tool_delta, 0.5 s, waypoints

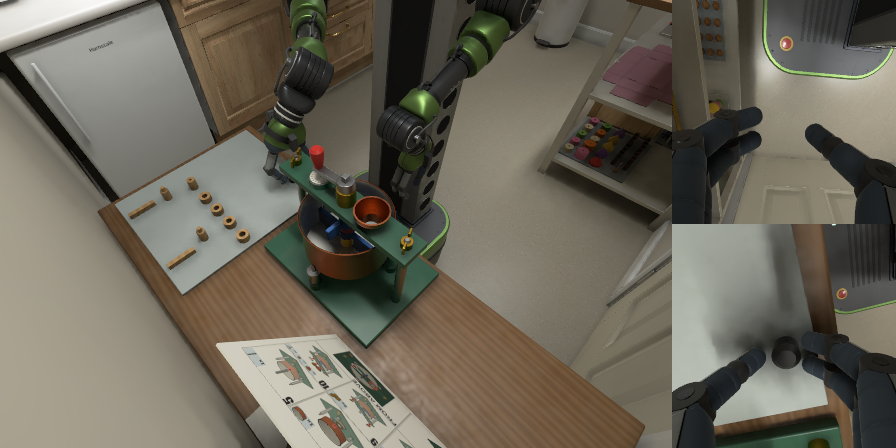R -128 600 603, -1 100 0, 83 0 55, 30, tips 0 -24 146, 12 23 147, -12 23 147. L 161 702 646, 0 100 0, 73 0 68, 36, tips 0 27 146, 12 -26 147, -12 -26 147. Base. Camera 1429, -3 80 60, 100 4 0

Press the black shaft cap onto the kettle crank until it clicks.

R500500500500500500488t500507500i500495500m500494500 L500500500500500500501t500501500i500500500m500500500 B500500500
